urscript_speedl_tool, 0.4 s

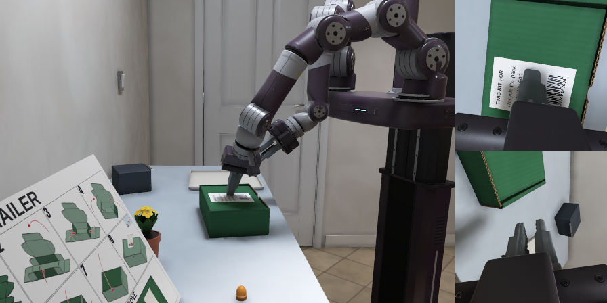R 94 259 1250, -78 61 -12, -60 -79 -10, 14. L 13 324 1108, -26 90 34, 97 22 14, 0. Base. Camera 413, 0 19 98, 100 -1 0

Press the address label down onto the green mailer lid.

speedl(in_tool([0.001, 0.000, 0.001, 0.00, 0.00, 0.00]), a=5) # right
rq_move(216) # right
speedl(in_tool([0.005, -0.004, -0.013, 0.00, 0.00, 0.00]), a=5) # left
rq_move(255) # left
set_base([0.000, 0.000, 0.000])
